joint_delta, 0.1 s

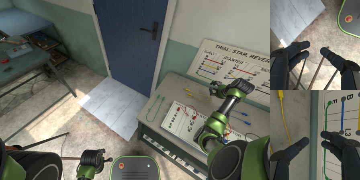R joints 42 27 89 14 -106 -23, 617 -586 916, 82 -11 -56, 53 -23 81, 24, tips 0 -21 146, 12 20 147, -12 20 146. L joints -3 -48 129 4 -95 13, 192 220 697, 43 7 -90, -89 -16 -44, 21, tips 0 20 145, 12 -19 147, -12 -19 147. Torso joints 554. Base. Head 0 53. Camera 106 -1 1552, 60 0 -80, 0 -100 0

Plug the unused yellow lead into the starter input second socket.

R498509471478541243501t500500500i500499500m500500500 L500500500500500500499t500500500i500500500m500499500 B500500500
